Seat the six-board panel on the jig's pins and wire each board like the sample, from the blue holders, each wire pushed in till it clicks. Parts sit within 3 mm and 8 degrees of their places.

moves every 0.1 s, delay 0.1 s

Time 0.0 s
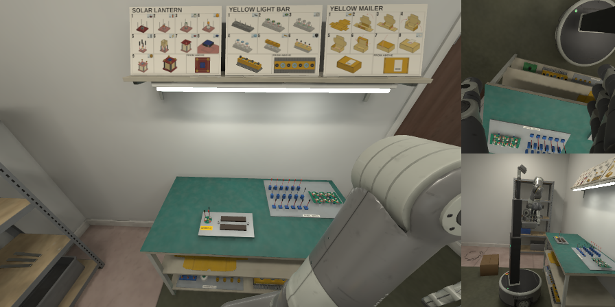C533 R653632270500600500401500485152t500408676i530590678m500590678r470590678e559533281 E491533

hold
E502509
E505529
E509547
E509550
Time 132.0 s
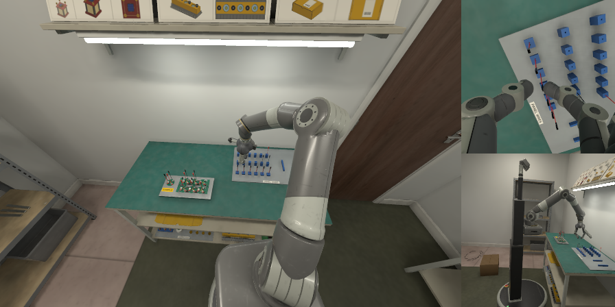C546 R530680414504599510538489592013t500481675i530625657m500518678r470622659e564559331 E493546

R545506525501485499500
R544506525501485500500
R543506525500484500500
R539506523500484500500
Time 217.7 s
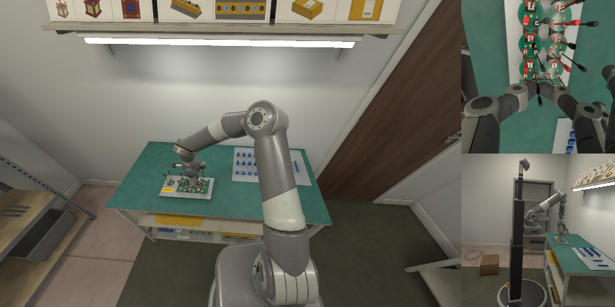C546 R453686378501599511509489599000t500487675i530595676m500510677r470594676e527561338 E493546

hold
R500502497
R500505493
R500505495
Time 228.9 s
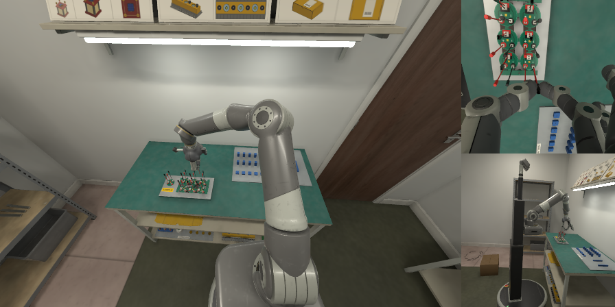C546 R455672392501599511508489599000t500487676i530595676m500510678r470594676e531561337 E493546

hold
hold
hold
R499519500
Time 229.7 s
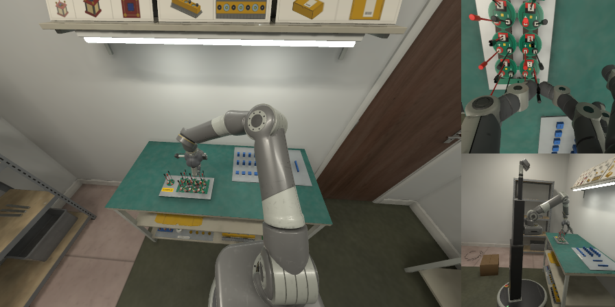C546 R454685392501599511508489599000t500487676i530595676m500510678r470594676e529567342 E493546

hold
hold
hold
R500502496
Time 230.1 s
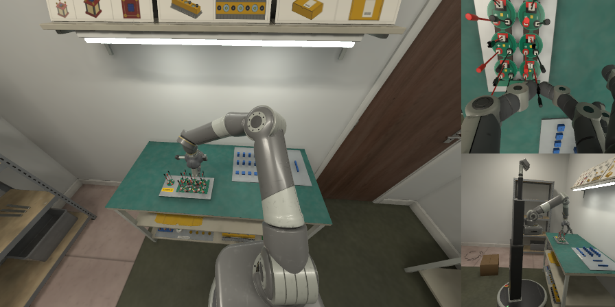C546 R454686392501599511508489599000t500487676i530595676m500510678r470594676e529568342 E493546

R499505494
R499505495
R500504498
R501504500
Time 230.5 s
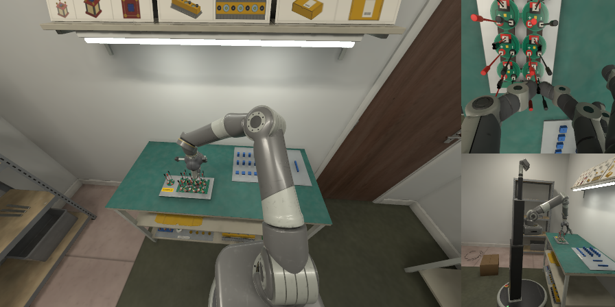C546 R454688390501599511508489599000t500487676i530595676m500510678r470594676e528568343 E493546

R500504500
R500504500
R500504500
R500503500
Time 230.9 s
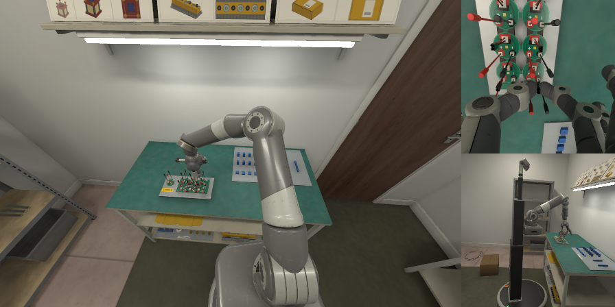C546 R454690390501599511508489599000t500487676i530595676m500510678r470594676e528569343 E493546

hold
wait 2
R501501500t500517492i500502499m500474486r500502499
R501503500t500522489m500466481r500502500
R500505500i500501500m500466480r500501500
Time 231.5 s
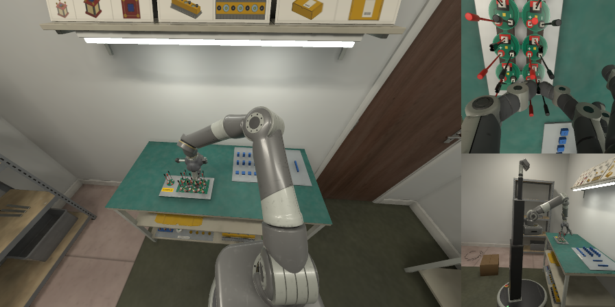C546 R454690390501599511508489599000t500488675i530595676m500510678r470595676e528569343 E493546

R500507500t500522489i500499501
R500508499
R501510499
R501511500
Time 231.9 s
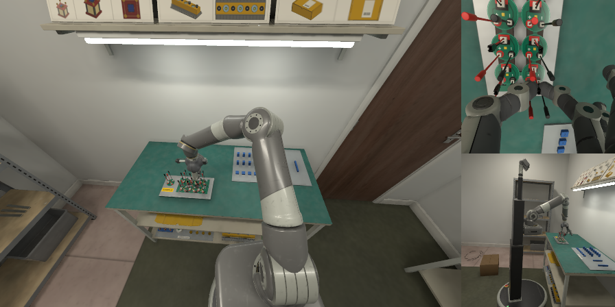C546 R453691391500599511508489599000t500489675i530595676m500510677r470596676e527570344 E493546

hold
R501509500
hold
Rt500516492m500473486r500499500
R501505500t500506498m500490497
R501501500t500499500m500501500r500501500
R501499500t500498500m500501500r500501500
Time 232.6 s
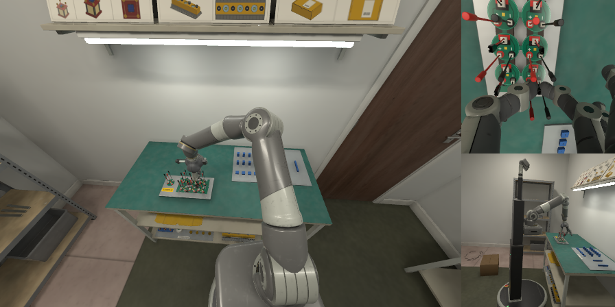C546 R454691390500599511508489599000t500488675i530595676m500511678r470594676e527569344 E493546

R501498500t500497500m500502500
R500496500t500496500m500503500
R500493500t500494500i500515492m500505499r500514492
R500489500i500519489m500504500r500517491
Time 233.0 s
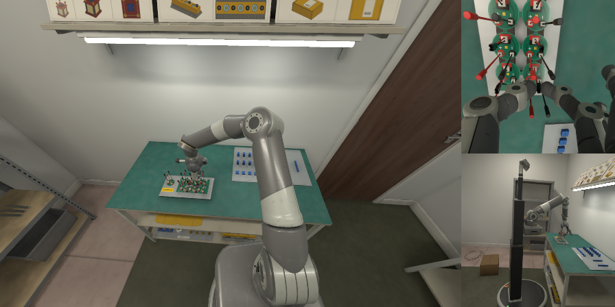C546 R454690390500599511508489599006t500484675i530595676m500514678r470596676e528568343 E493546

R500484500i500519488r500516490
R500478500t500499501i500516489r500515489e504492495
R500472500i500511491r500512490e505490494
R500469500i500508494
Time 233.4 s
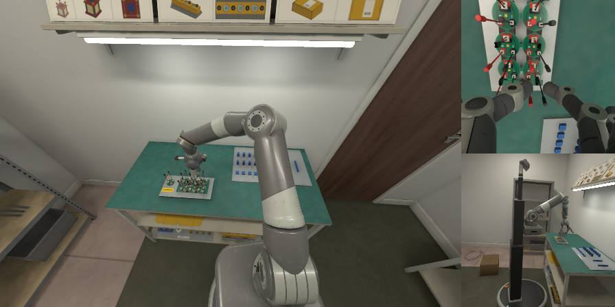C546 R454682390501599511508489599013t500480676i530619662m500517678r470617663e530564340 E493546

R501468500r500505496
R500468500i500505496
R500469500r500502499
R500475500i500502498
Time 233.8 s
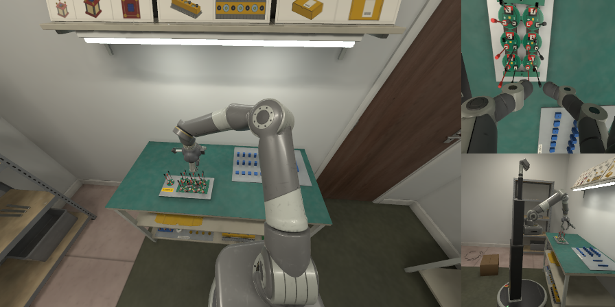C546 R454668390500599511508489599013t500480676i530624658m500517678r470624657e531557335 E493546

R500481500
R500490500
hold
hold
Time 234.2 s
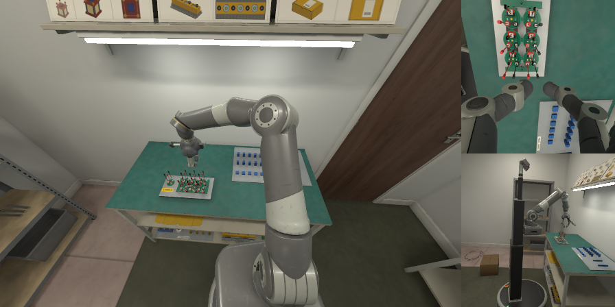C546 R454661390500599511508489599013t500481676i530625657m500517678r470625657e531555333 E493546

hold
hold
hold
hold
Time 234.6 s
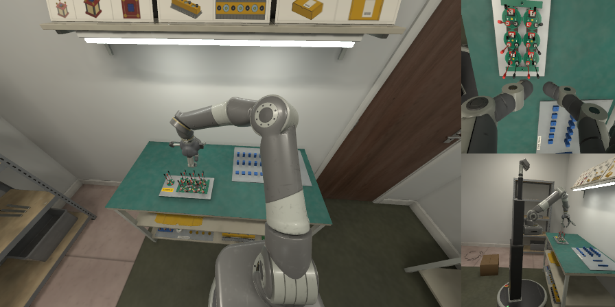C546 R454661390501599511508489599013t500481676i530625657m500517678r470625657e531555333 E493546

hold
hold
hold
hold
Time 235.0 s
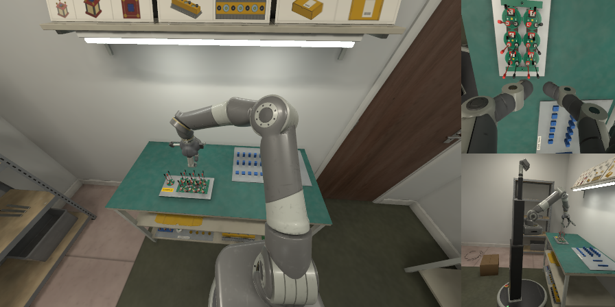C546 R454661390501599511508489599013t500481676i530625657m500517678r470625657e531555333 E493546

done
